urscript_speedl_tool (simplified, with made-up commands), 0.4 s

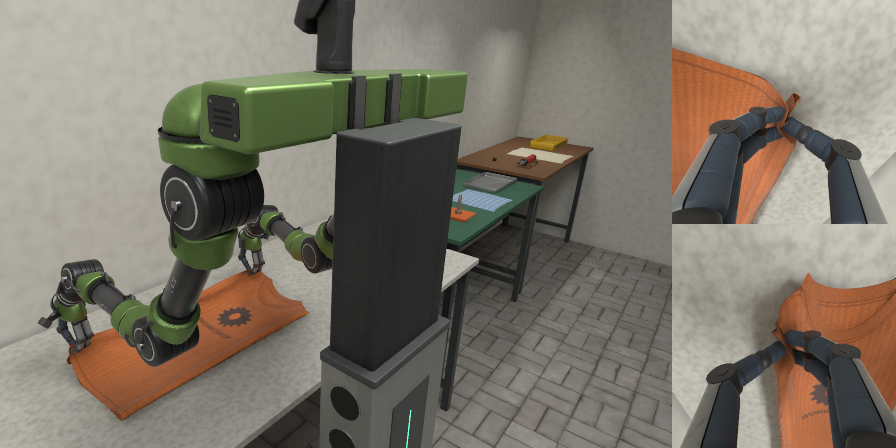R -273 784 1541, 0 100 0, 80 0 -60, 0, tips 0 -6 140, 12 9 144, -12 9 144. L -654 784 1077, 0 100 0, -91 0 42, 0, tips 0 7 141, 12 -7 143, -12 -6 143. Base. Camera 1670, 1 36 93, 100 -3 0

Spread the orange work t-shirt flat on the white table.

right: speedl(in_tool([-0.003, 0.055, -0.112, 0.00, 0.00, -0.06]), a=5)
right: rq_move(255)
right: set_thumb([0.000, 0.000, 0.000])
right: set_index([0.000, 0.000, 0.000])
right: set_middle([0.000, 0.000, 0.000])
left: speedl(in_tool([0.014, -0.054, -0.113, 0.01, -0.01, -0.06]), a=5)
left: rq_move(255)
left: set_thumb([0.000, 0.000, 0.000])
left: set_index([0.000, 0.000, 0.000])
left: set_middle([0.000, 0.000, 0.000])
set_base([0.000, 0.000, 0.000])
